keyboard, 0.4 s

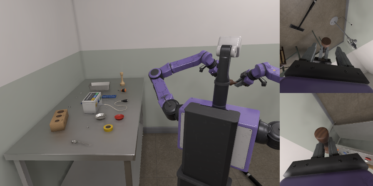R 653 441 1185, -25 65 72, -46 57 -68, 18. L 561 392 1206, 72 68 9, 46 -57 68, 64. Base. Camera 677, -2 38 93, 100 4 0

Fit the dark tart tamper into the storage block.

R> x17 B 56 0 0.1
